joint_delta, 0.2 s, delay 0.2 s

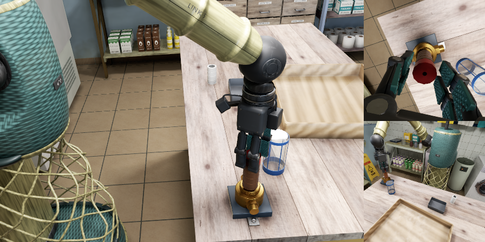R joints 143 23 12 98 -33 -52 46, 768 -316 1019, -1 0 -100, 47 88 0, 49. Torso joints 613. Camera 676 -892 1511, -9 82 -57, 100 7 -5

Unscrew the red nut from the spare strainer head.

R512400401501667547889500 T501
